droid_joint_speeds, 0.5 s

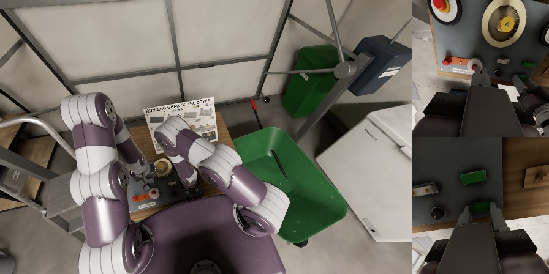R joints -39 65 9 117 -1 -12 40, 281 -7 33, 0 0 -100, 0 -100 0, 43. L joints -2 57 -12 139 -2 -4 4, 348 179 135, 0 0 -100, -1 -100 0, 2. Torso joints 891. Base. Camera 12 -17 897, 56 -15 -82, -25 -97 0

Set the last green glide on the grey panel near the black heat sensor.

[0.00, 0.03, 0.00, -0.03, 0.00, 0.00, 0.00, 0.65, 0.00, 0.00, 0.00, 0.00, 0.00, 0.00, 0.00, 0.94, 0.000, 0.000, 0.000, 0.000]
